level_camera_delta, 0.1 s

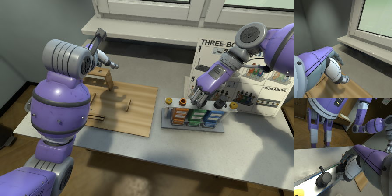R 202 403 280, -1 100 0, -86 -1 -50, 36, tips 17 21 124, 24 72 125, 6 73 125, -10 41 60. L -133 327 397, 47 78 42, 67 0 -74, 27, tips 15 -18 124, 15 -76 126, 7 -44 74, -10 -40 66. Base. Head 3 54. Camera 571, 0 81 58, 100 0 0

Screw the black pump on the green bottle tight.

R500494501500500499502t499500500i500502500m500500500r500499504 L500500500500500500499t500500500m500500500r500500499 B500500500 E500499
